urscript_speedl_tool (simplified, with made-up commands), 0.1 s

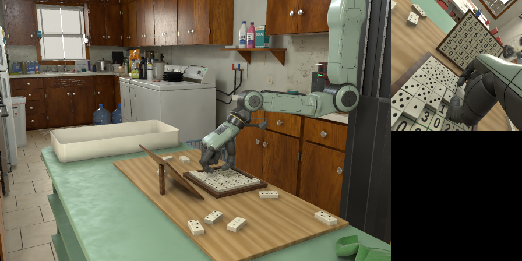R 71 396 1125, -5 100 8, -88 0 -47, 16, tips 22 31 129, 23 81 131, 8 52 89, -13 48 79. Camera 446, 0 22 98, 100 0 0

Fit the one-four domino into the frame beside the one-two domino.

speedl(in_tool([0.120, 0.088, -0.041, 0.01, 0.10, 0.09]), a=5)
rq_move(218)
set_thumb([0.000, 0.000, 0.000])
set_index([0.000, 0.000, 0.000])
set_middle([0.000, 0.000, 0.000])
set_ring([0.000, 0.000, 0.000])
